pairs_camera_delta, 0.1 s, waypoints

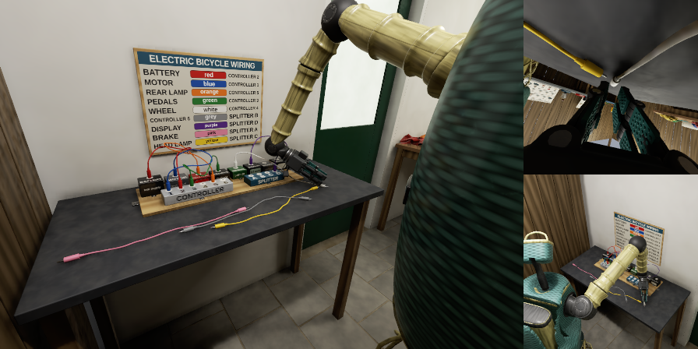R 244 12 972, 82 57 -5, 29 -34 89, 19. Base. Camera 408, 3 -93 -37

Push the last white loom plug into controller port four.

position x=+0 y=+11 z=+4 rotation rx=+0.0 ry=-0.2 rz=+0.5 | base forward=+0 left=+0 turn_left=+0.0
